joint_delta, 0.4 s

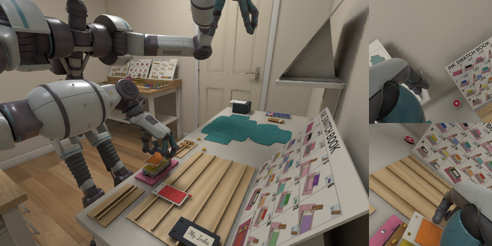R joints 82 43 -89 134 24 -87 83, 524 -41 70, 0 -2 -100, 99 13 -1, 27, tips 24 25 134, 25 91 135, 8 54 85. L joints 103 53 -46 118 68 -105 51, 659 240 496, 0 0 -100, -100 0 0, 119, tips 22 14 152, 30 -130 154, 6 -130 154. Torso joints 483. Base. Camera 906 -455 412, -51 78 -36, 84 54 -2

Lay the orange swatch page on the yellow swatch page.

R483486492513478432558485t501504499i500496499m500500500 B500500500
